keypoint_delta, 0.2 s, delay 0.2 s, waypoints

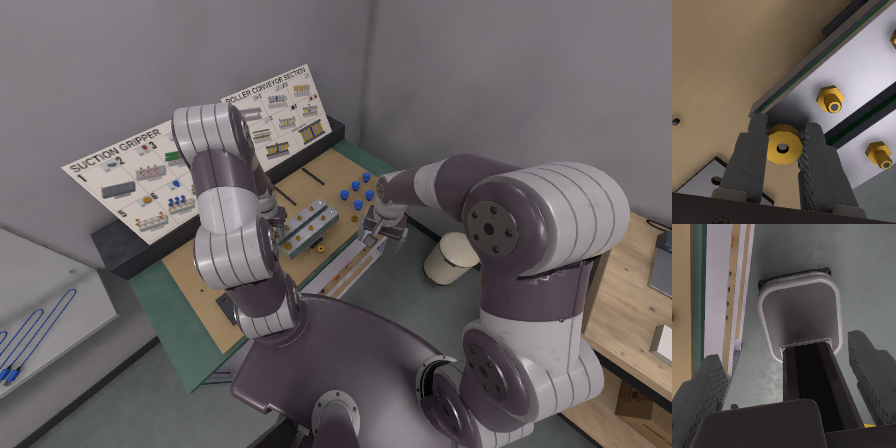R 124 567 318, 0 100 0, 92 0 -38, 94. L -207 664 407, 0 100 -1, 99 0 -13, 26. Base. Camera 1629, 0 83 55, 100 0 0

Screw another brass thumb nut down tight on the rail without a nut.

R499500500501499500501499500 L503502498474500476528500526 B500500500
